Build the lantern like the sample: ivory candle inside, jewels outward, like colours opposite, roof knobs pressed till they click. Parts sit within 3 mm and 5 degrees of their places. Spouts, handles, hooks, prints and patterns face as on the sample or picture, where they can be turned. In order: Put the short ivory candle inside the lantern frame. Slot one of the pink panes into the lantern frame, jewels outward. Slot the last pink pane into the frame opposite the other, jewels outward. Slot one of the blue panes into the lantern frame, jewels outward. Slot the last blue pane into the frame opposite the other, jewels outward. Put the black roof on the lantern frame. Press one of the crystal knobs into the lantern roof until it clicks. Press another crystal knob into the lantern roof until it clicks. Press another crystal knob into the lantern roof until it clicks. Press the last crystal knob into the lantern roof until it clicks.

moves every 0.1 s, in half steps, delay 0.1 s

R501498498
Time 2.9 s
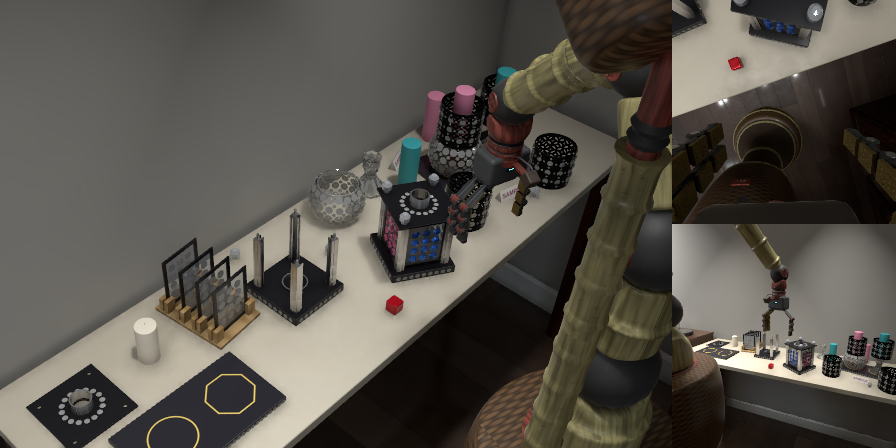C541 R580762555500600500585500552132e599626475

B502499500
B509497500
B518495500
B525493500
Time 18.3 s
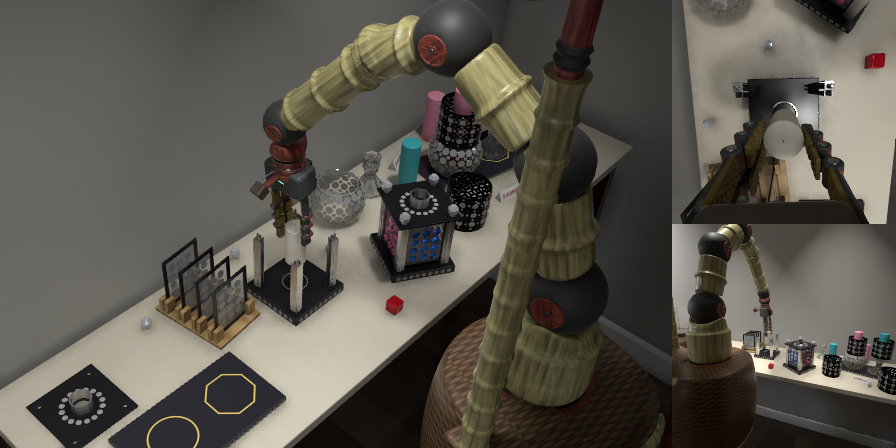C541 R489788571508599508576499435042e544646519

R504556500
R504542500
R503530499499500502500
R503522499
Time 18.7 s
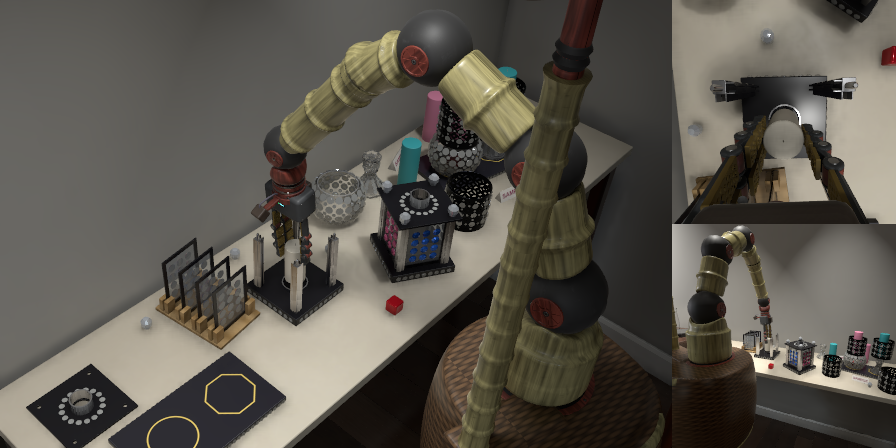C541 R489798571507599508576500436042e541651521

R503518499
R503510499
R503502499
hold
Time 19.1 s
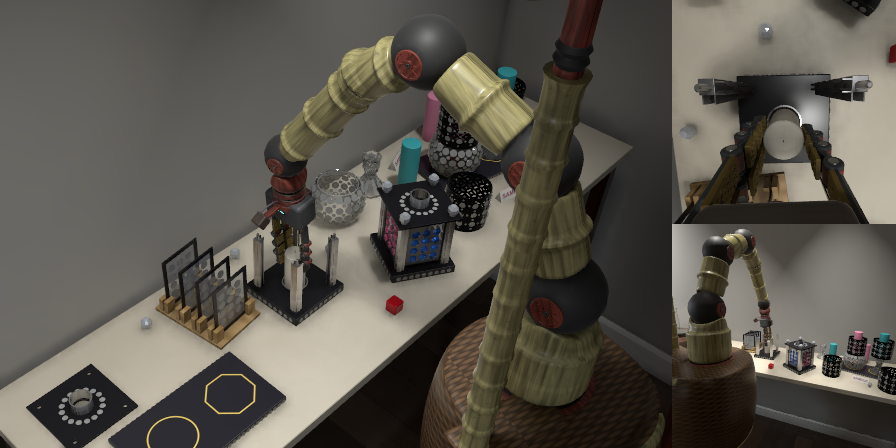C541 R489802571507599508576500436042e539654523

hold
R503498499500500500511
hold
hold
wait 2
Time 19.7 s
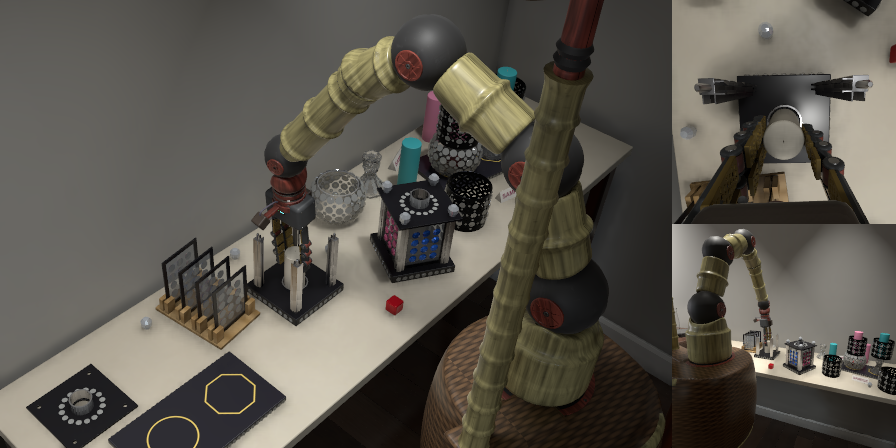C541 R489803571507599508576500436048e539654523

hold
hold
hold
R503488499
R501478498
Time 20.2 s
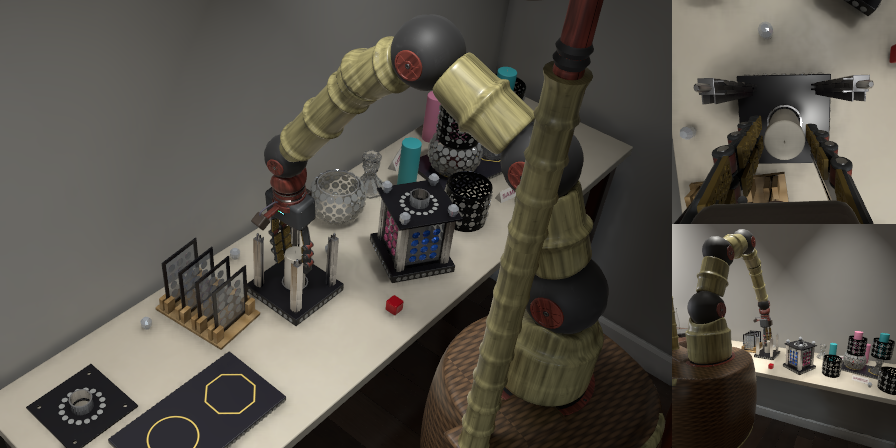C541 R489803571507599508576500436054e539654523

R500456496
R499430493
R495408491
R491400485
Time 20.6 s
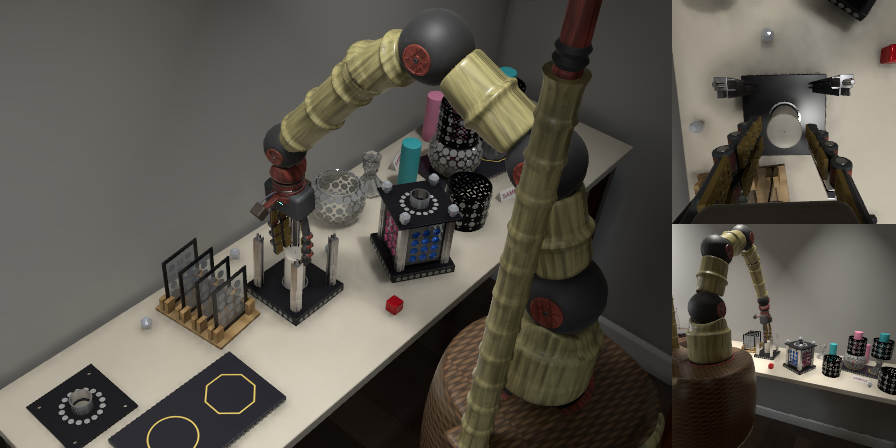C541 R488791570506599508576500436054e544646518

R471414470497498501470
R447446447495494502500
R429474432494492504500
R423490425492492503500
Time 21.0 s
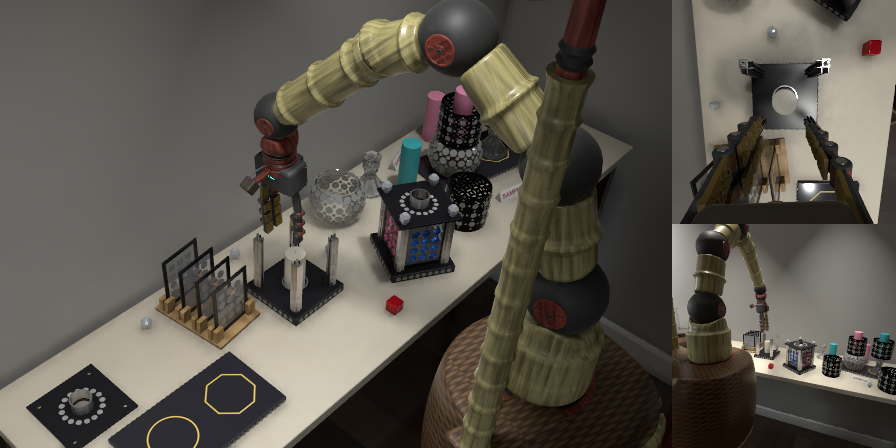C541 R482777563505600507578500437053e546642512

R428498430491492505500
R438506436493494506500
R450514448495494507500
R459522458496496505500
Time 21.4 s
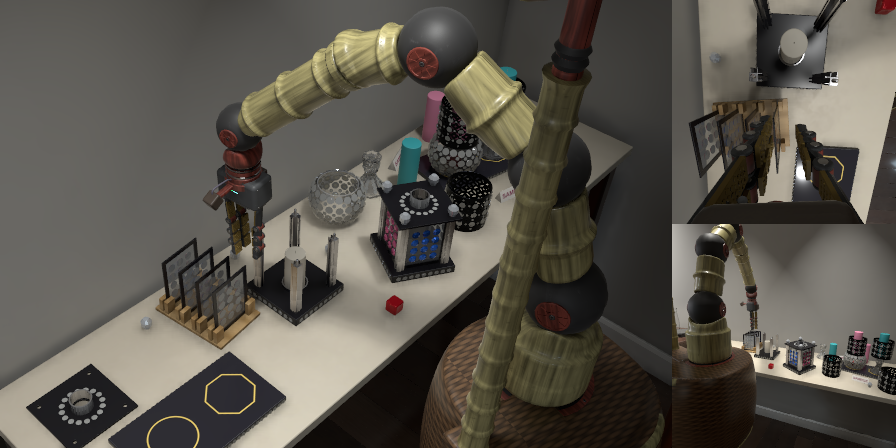C541 R466777548503600502581499442024e539644508

R473526471497498503500
R487524486
R496518494498498504500
Re483506508
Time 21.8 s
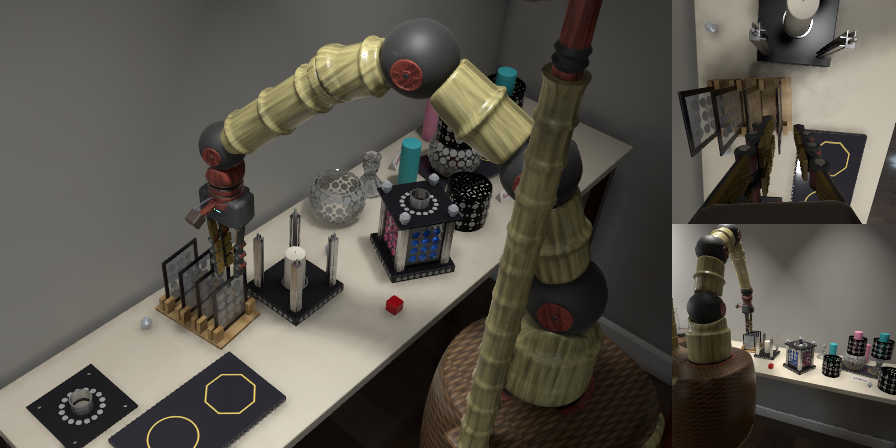C541 R459783542501600500582499443024e534648507

R503500499
R503498499500500500500
hold
hold
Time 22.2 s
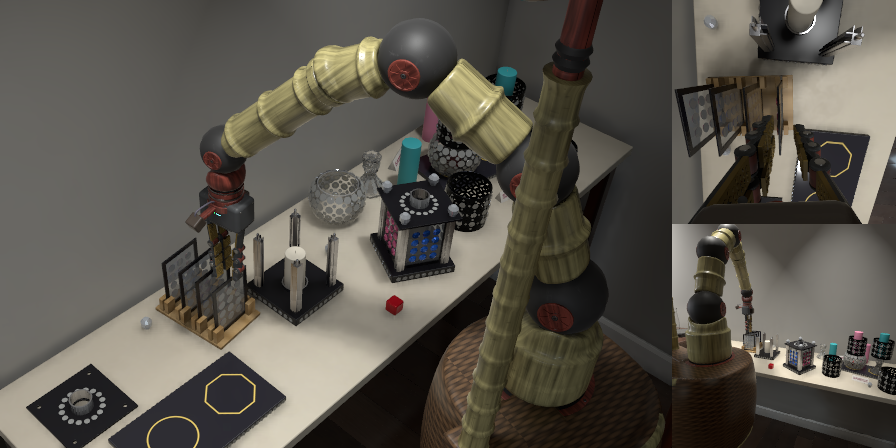C541 R459784542500600500583500444024e533648507

hold
R502508505500502500500
R502524512500504500500
R502538510
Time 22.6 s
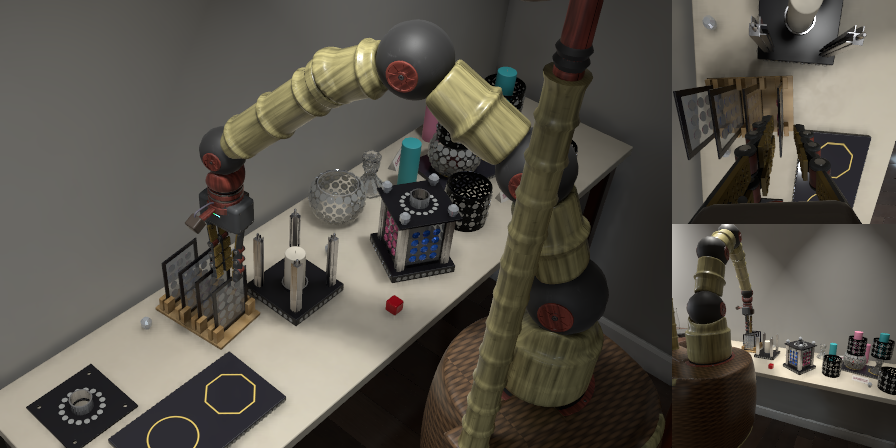C541 R459787543501600500582499443024e532649509

R499538506499502502476
R501526503
R503508499502500501500
hold
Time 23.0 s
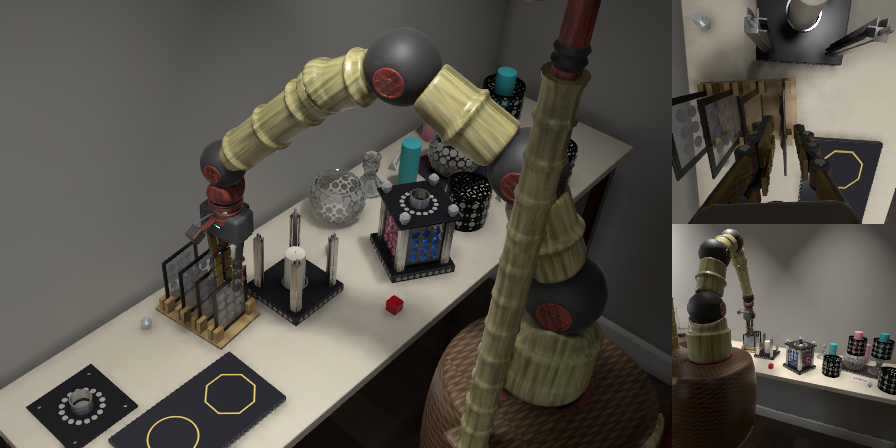C541 R458793544500600500582499442023e529653510

hold
hold
hold
hold
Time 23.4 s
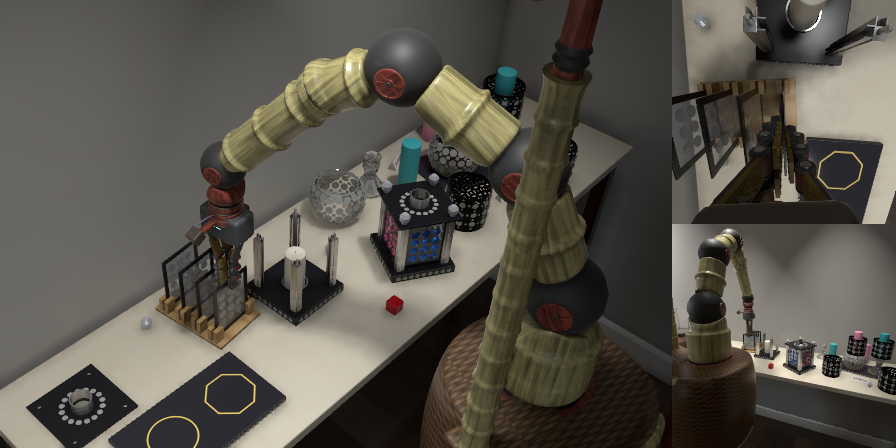C541 R458793543500600500582500442002e529653510

hold
R504486502
R504470500
R503442499
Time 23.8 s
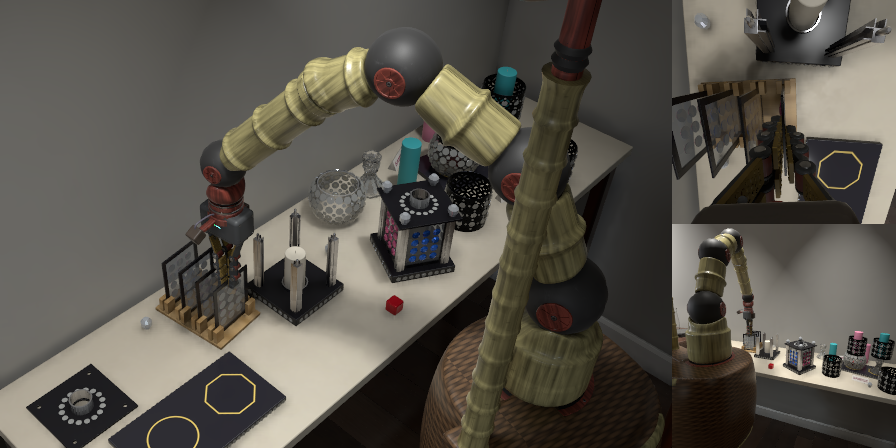C541 R459792544500600500582500442002e529652510

R503420499
R503402499
R504396500
R505392504498502499500
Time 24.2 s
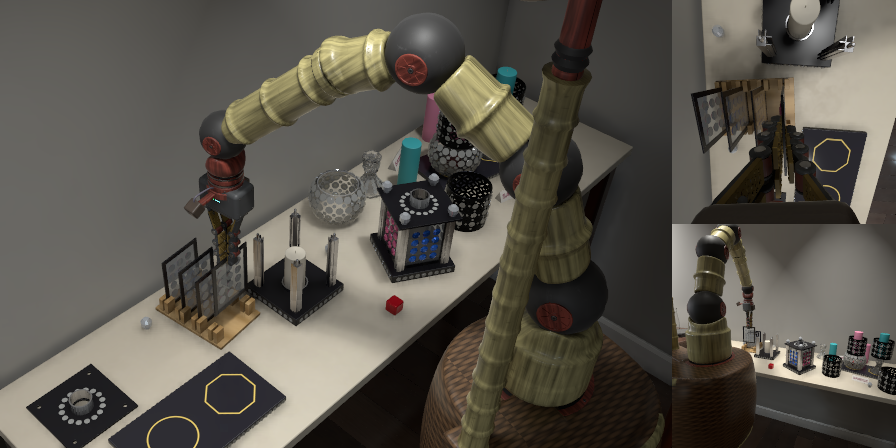C541 R459772544500600501582501442002e538643506

R510394513498504499500
R517398527500506500500
R525406539500506500500
R535424554500506500500
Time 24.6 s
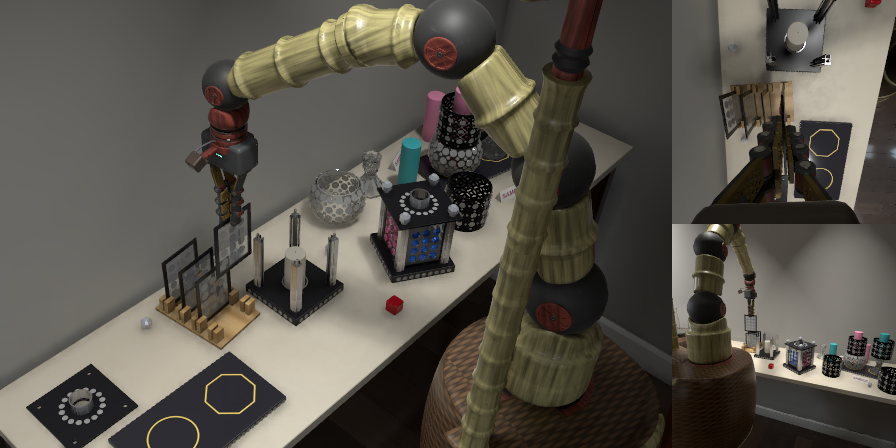C541 R461753548500600500580500440002e545637504

R545446572501506498500
R551470583501506498500
R551490583500504500500
R548504575500504500500
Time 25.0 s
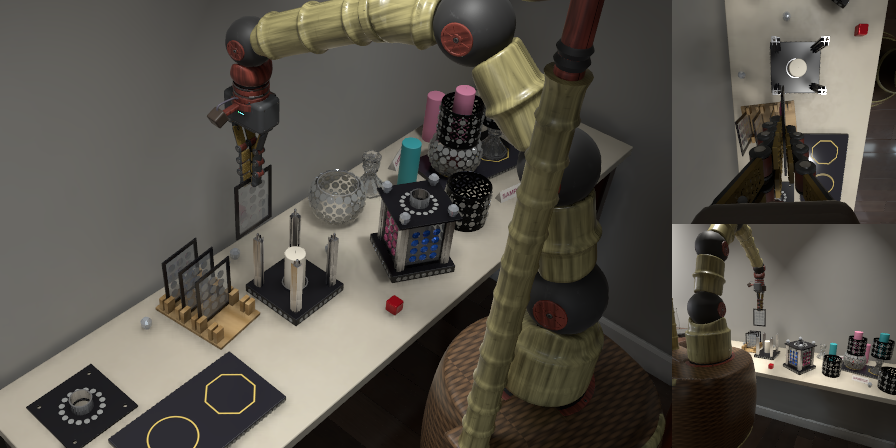C541 R470743564500600500577500436002e551634508

R544508565503504499500
R535514550503504499500
R527520538
R516522522
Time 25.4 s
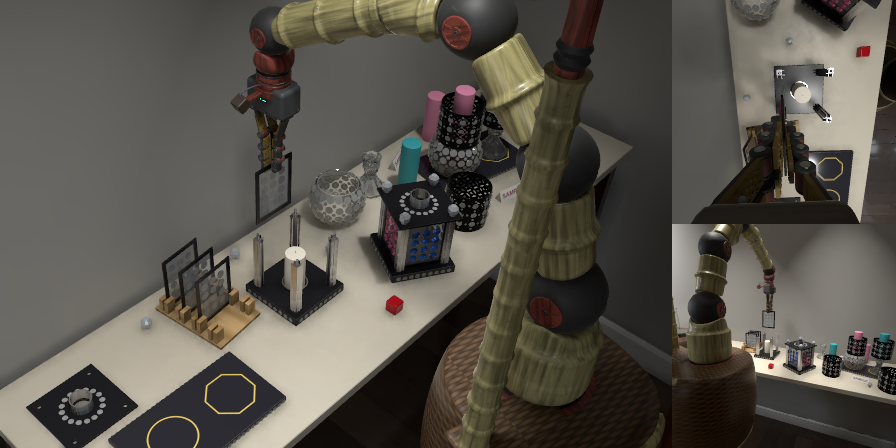C541 R479747578500600500575500434002e553636515

R510520511
R506510502
R503502499
R503496499
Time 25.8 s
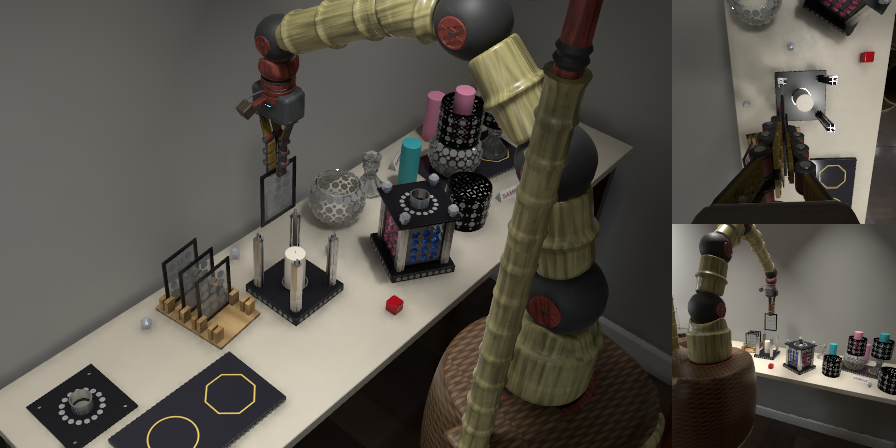C541 R480751580500600500575500434002e552637517

hold
hold
R501506503
R498518504499500502500
R499524502
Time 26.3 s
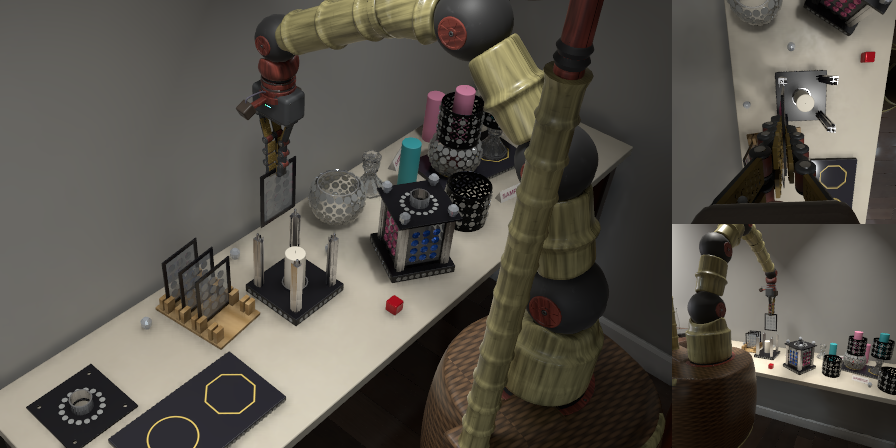C541 R479752580500600500575500434002e551638518

R502524501
R504526500
R504530500
R503544499
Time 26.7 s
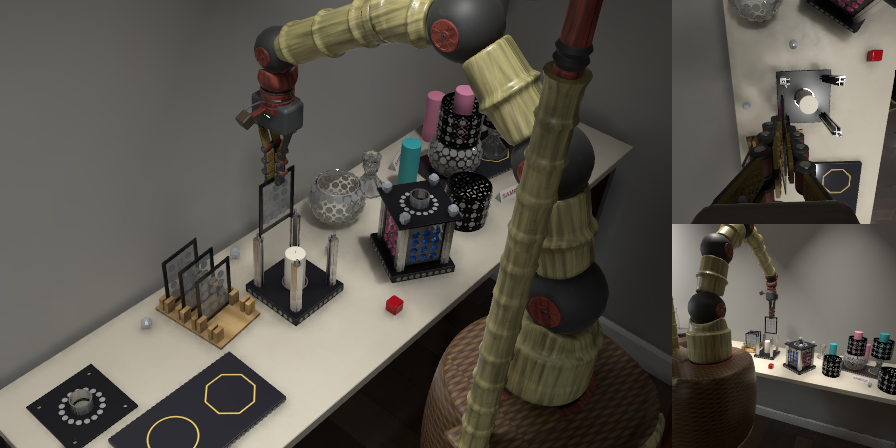C541 R479758581500600500575500434002e550640519

R503562499
R503580499
R503588499
R503582499
